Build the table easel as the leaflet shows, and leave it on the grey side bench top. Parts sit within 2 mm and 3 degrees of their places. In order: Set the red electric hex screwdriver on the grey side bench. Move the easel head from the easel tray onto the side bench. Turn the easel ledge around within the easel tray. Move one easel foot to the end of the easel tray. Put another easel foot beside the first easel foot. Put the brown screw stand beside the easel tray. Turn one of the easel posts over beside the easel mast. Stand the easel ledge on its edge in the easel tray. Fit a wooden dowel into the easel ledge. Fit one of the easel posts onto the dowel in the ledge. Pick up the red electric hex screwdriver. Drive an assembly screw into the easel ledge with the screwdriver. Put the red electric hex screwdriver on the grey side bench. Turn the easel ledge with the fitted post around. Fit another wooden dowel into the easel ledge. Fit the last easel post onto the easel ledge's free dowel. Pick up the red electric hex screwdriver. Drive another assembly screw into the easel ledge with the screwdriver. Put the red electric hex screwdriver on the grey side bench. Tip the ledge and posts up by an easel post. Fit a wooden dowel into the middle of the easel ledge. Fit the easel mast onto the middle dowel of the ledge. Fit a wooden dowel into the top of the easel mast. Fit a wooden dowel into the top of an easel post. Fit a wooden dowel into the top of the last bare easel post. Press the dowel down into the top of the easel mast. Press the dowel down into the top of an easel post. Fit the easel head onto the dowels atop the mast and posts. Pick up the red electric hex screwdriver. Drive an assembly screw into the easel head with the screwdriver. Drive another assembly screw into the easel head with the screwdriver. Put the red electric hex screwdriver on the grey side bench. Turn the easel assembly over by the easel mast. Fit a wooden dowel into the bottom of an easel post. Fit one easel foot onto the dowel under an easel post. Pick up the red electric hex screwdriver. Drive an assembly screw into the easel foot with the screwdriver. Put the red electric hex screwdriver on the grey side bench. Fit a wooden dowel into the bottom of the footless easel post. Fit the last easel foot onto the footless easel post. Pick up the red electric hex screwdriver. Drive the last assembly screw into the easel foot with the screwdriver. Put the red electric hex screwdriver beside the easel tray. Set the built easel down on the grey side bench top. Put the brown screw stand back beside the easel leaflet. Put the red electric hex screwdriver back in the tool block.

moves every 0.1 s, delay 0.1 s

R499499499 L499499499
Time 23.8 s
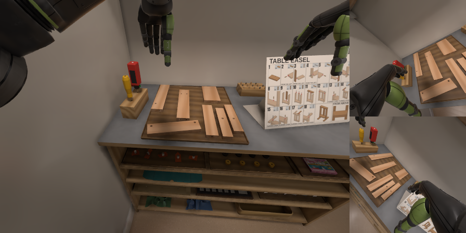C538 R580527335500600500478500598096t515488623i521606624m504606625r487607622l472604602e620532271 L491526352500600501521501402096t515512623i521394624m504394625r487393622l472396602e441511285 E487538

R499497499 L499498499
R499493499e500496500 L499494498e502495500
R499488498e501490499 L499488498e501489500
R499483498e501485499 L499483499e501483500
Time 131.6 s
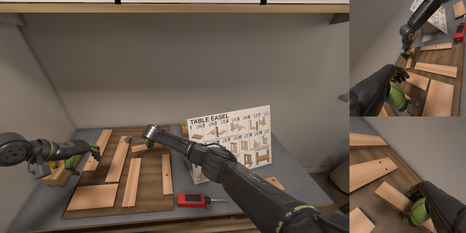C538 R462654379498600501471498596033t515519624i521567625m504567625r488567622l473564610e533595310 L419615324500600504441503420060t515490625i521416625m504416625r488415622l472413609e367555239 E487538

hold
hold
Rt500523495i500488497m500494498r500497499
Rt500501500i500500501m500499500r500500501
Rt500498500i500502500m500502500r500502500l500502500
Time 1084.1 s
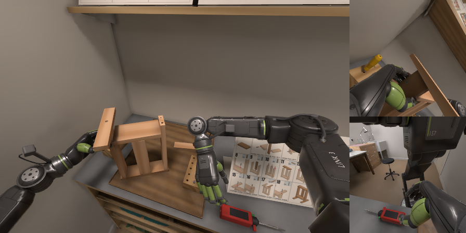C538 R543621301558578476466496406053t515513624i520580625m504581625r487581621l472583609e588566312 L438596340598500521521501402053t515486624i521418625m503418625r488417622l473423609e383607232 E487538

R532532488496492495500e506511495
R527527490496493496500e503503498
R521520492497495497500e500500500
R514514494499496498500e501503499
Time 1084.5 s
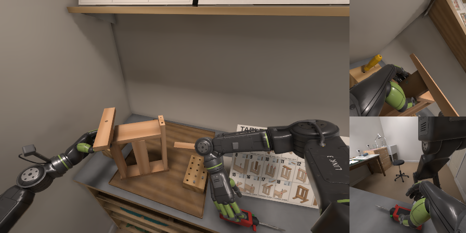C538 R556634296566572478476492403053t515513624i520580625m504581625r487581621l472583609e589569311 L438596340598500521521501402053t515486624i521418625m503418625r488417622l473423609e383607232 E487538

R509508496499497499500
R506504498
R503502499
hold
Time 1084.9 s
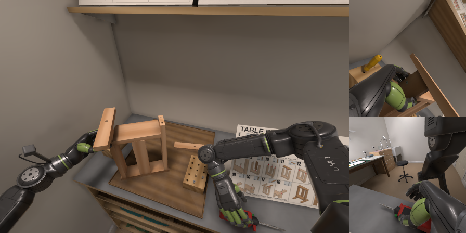C538 R560638295567571479479491403053t515513624i520580625m504581625r487581621l472583609e590570311 L439596340598500521521501402053t515486624i521418625m503418625r488417622l473423609e383607232 E487538

hold
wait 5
R500499500
hold
R500500499
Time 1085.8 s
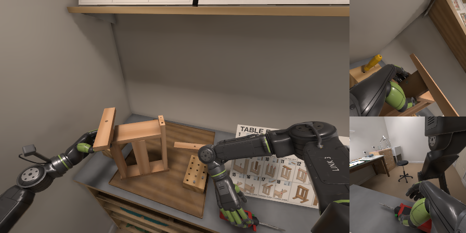C538 R560638295567571479479491403053t515513624i520580625m504581625r487581621l472583609e590570311 L439596340598500521521501402053t515486624i521418625m503418625r488417622l473423609e383607232 E487538

R500500499
R500501499
R501508499
R502517498
R502523498500500499500
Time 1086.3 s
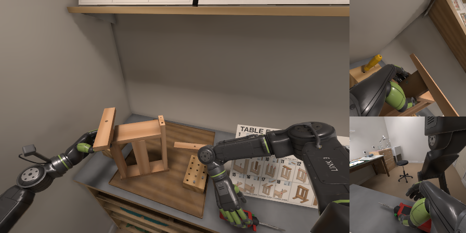C538 R560641295567571479479491403053t515513624i520580625m504581625r487581621l472583609e589573311 L439596340598500521521501402053t515486624i521418625m503418625r488417622l473423609e383607232 E487538

R502524499
R501520499
R500516499
R500511499
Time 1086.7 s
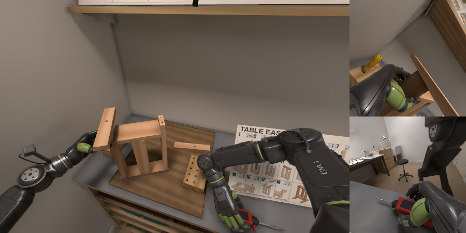C538 R560650295568570479479491403053t515513624i520580625m504581625r487581621l472583609e586578311 L439596340598500521521501402053t515486624i521418625m503418625r488417622l473423609e383607232 E487538

R501506499
hold
hold
Rt500505500i501495500m500495500r500495500l500494500
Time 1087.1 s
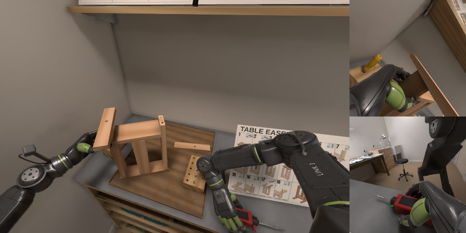C538 R560653295568570479479491403053t515513624i520580625m504581625r487581621l472583609e585579311 L439596340598500521521501402053t515486624i521418625m503418625r488417622l473423609e383607232 E487538

hold
Rt500505500i500495500m500495500r500495500l500494500
Rt500504500i500495500m500495500r500495500l500494500
Rt500503500i500495500m500495500r500495500l500494500
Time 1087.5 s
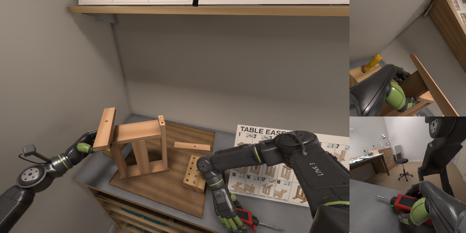C538 R560653295568570479479491403041t515519624i521575625m504575625r487575621l472575609e586579311 L439596340598500521521501402053t515486624i521418625m503418625r488417622l473423609e383607232 E487538

Rt500503500i500501500m500495500r500495500l500495500
Rt499500500i500499500m500501500r500495500
Rt501516497i499490498m500497499
Rt503531491i499481496m500492498r501496499
Rt504540484i499477493m501488496r501494498
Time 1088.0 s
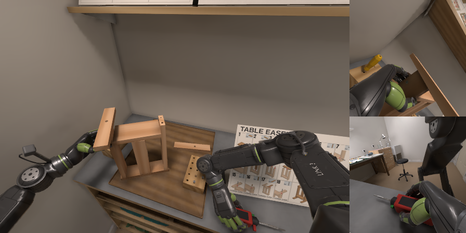C538 R560653295568570479479491403036t515521624i521573625m504572625r488570622l473571609e586579311 L439596340598500521521501402053t515486624i521418625m503418625r488417622l473423609e383607232 E487538

Rt504539485
Rt504540484i500475493m501487496l500497500
Rm500487496
Rl499497500 Lt505448479m501518496r499508499
Rl498499500
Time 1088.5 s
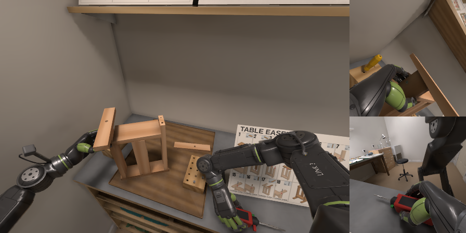C538 R560653295568570479479491403036t516522624i522573626m504572625r488570621l473569609e586579311 L439596340598500521521502402053t515486624i521418625m504418625r487418622l473423609e384607232 E487538

R500498499
R500490499
R500479500e506486501
R500471500e508482501
R498466500501500501500e509481500
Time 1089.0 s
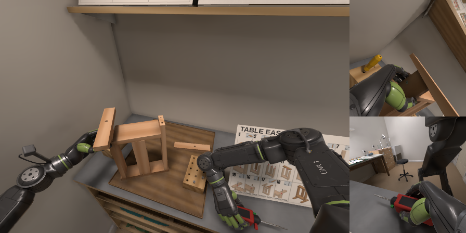C538 R560646295568571479479491403036t516522624i522573626m504571625r488570621l472569609e588574311 L439596340598500521521502402053t515486624i521418625m504418625r487418622l473423609e383607231 E487538

R493465502502501505500
R488466505503501509500
R482467509504501513500
R478466511506501516500
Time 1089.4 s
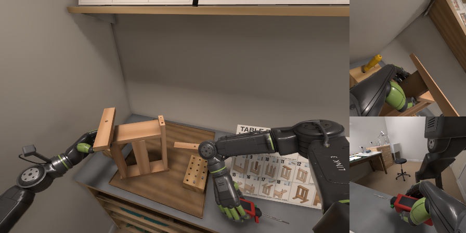C538 R554631297558580482479493402036t516522624i522573626m504571625r488570621l472569609e593566310 L438596340598500521521502402053t515486624i521418625m504418625r487418622l473423609e383607232 E487538

R477466511507502517500t503540484l501499500
R478467511506502517500e509480496
R480469511506501517500r500495499l501497500
R481472511506501516500
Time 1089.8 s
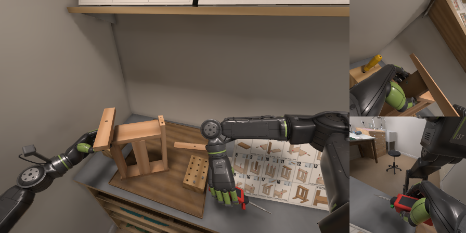C538 R544618303535593490478498402036t516521624i522573626m504571625r488570621l473568609e597558308 L439596340598500521521502402053t515486624i521418625m504418625r487418622l473423609e384607231 E487538

R483476511506501516500
R485478510506502517500
R488481510507502517500
R489483510507501518500
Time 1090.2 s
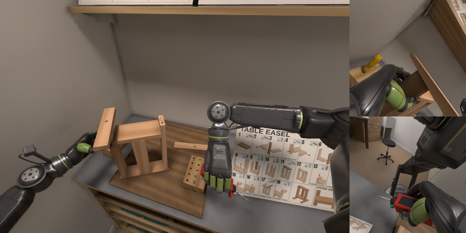C538 R536609308511599499476502403036t516521624i522573626m504571625r487570621l473568609e601556304 L439596340598500521521502402053t515486624i521418625m504418625r487418622l473423609e384607231 E487538

R490486509507501518500
R491488509507501517500
R492490509506501517500
R493492509506502518500
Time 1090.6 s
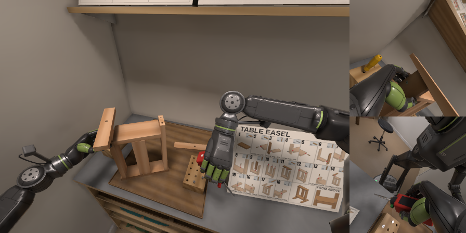C538 R531604313484598509474504404036t517521624i522573626m504571625r488570621l473567609e607556299 L438596340598500521521502402053t515486624i521418625m504418625r487418622l473423609e383607232 E487538

R494493508507502518500
R495494508507501517500
R495494509507501517500
R494495509507501517500
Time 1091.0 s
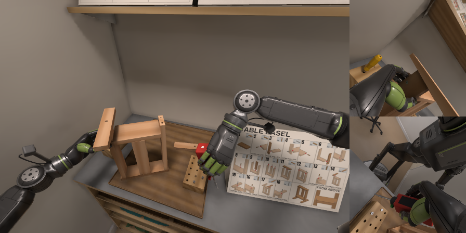C538 R527602317459589519470507405035t517521624i522573626m504571625r488569621l473567609e613558292 L438596340598500521521502402053t515486624i521418625m504418625r487418622l473423609e383607232 E487538

R494496508507501517500t501541484r500495499l500499500e510502487
R493498508506501517500e509502488
R492504507505501514500
R492510505504501510500 Lt503448479r501508499
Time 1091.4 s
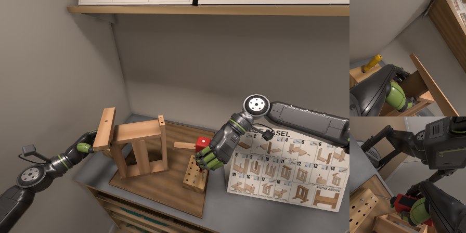C538 R523602322440575527467507406035t517521624i522573626m504571625r487569622l473567609e616560288 L438596340598500521521502402053t515486624i521418625m504418625r487418622l473423609e383607232 E487538

R494509502503501505500
R497505500501500502500
R499501499500500501500
R500499499
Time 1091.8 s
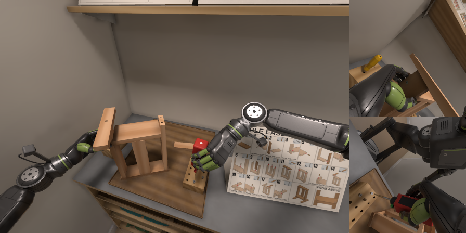C538 R521605323436571529466507406036t517521624i522573626m504571625r487569622l473567609e616561288 L438596340598500521521501402053t515486624i521418625m504418625r487418622l473423609e383607232 E487538

hold
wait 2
R499502498501500500500t500541484r501494499
R498505497502500499500
R497505497
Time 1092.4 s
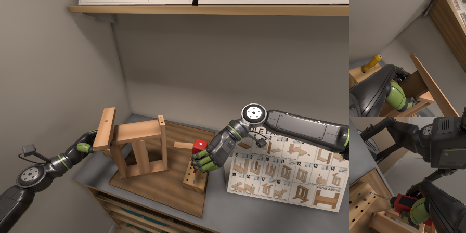C538 R520606322436571530466509407036t516521624i522573626m504571625r488569622l473568609e616562288 L438596340598500521521501402053t515486624i521418625m504418625r487418622l473423609e383607232 E487538

R498504497
R500501498501500500500
hold
R500498499
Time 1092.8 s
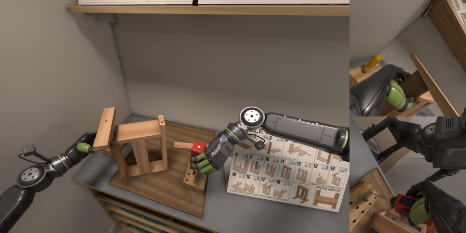C538 R520608322437571531466510407036t516521624i522573626m504571625r488569622l473568609e616562288 L438596340598500521521501402053t515486624i521418625m504418625r487418622l473423609e383607232 E487538

hold
hold
hold
hold
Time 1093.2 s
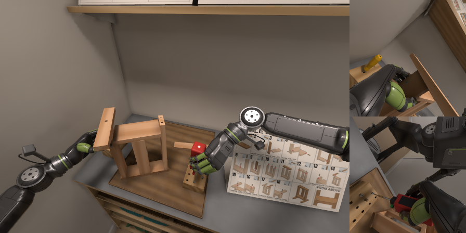C538 R519608322437571531466510407036t516521624i522573626m504571625r488569622l473568609e616562288 L438596340598500521521501402053t515486624i521418625m504418625r487418622l473423609e383607232 E487538

R501500499
hold
R500500499
R500500498
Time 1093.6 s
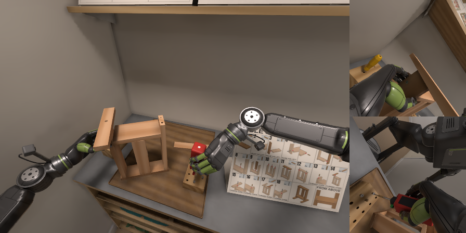C538 R519608322437571531466510407036t516521624i522573626m504571625r488569622l473568609e616562288 L438596340598500521521501402053t515486624i521418625m504418625r487418622l473423609e383607232 E487538

R500500498
R501500499
R500498499t499541484m501489497l501499500 L500499499
R501498499
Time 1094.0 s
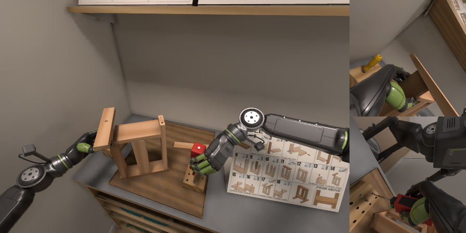C538 R519608322437571531466510407036t516521624i522573626m504571625r488569622l473568609e616562288 L438596340598500521521501402053t515486624i521418625m504418625r487418622l473423609e383607232 E487538

hold
hold
hold
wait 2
R500498498
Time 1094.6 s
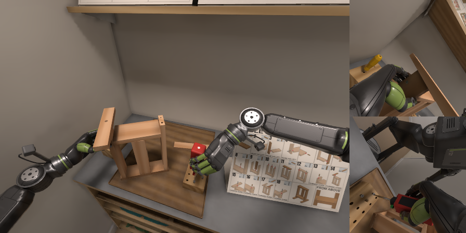C538 R519608322437571531466510407036t515521624i522573626m505571625r488570622l473568610e616562288 L438596340598500521521501402053t515486624i521418625m504418625r487418622l473423609e383607232 E487538

R500497497
hold
hold
hold
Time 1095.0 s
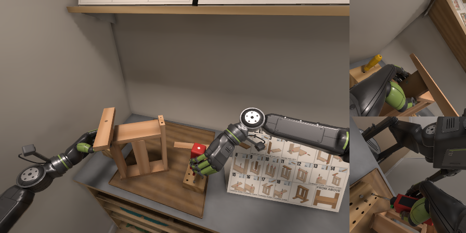C538 R519608321437571531466510407036t515521624i522573626m505571625r488570622l473568610e616562287 L438596340598500521521501402053t515486624i521418625m504418625r487418622l473423609e383607232 E487538

hold
hold
R500499498t501541484i498476493m500488496r500493498l500498499
R500500498
hold
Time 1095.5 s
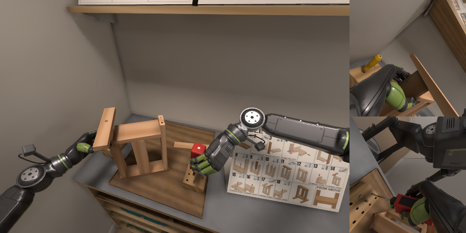C538 R519608321437571531466510407036t515521624i521573626m504571625r488569622l473568609e616562287 L438596340598500521521501402053t515486624i521418625m504418625r487418622l473423609e383607232 E487538

hold
hold
hold
hold
R501498499
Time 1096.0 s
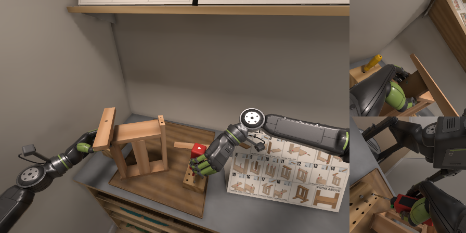C538 R519608321437571531466510407036t516521624i520573625m504571625r487569622l473568609e616562287 L438596340598500521521501402053t515486624i521418625m504418625r487418622l473423609e383607232 E487538

R501498500
hold
hold
hold
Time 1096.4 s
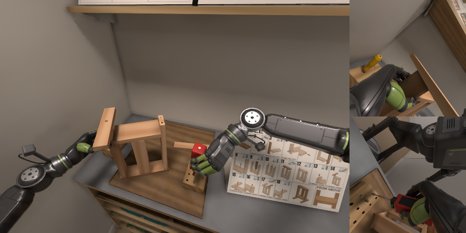C538 R520608321437571531466510407036t516521624i520573626m504571625r487569622l473568609e616562287 L438596340598500521521501402053t515486624i521418625m504418625r487418622l473423609e383607232 E487538

hold
hold
R501499498
hold
R501499499
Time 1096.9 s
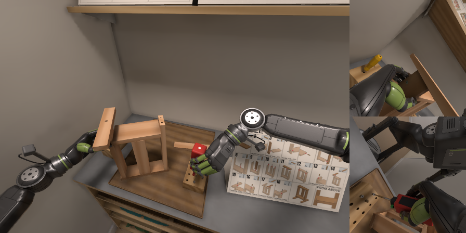C538 R520609321437571531466510407036t515521624i520573626m504571625r487569622l473568609e616562287 L438596340598500521521501402053t515486624i521418625m504418625r487418622l473423609e383607232 E487538

hold
hold
hold
Ri500476493l499499500
hold
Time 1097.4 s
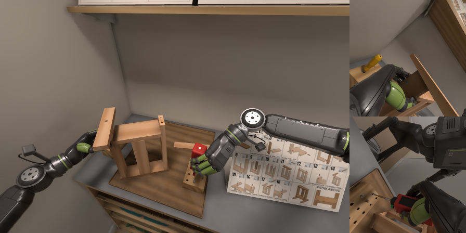C538 R520609321437571531466510407036t515521624i520573626m504571625r487569622l473568609e616562287 L438596340598500521521501402053t515486624i521418625m504418625r487418622l473423609e383607232 E487538

hold
hold
R500499499
R500500499
hold
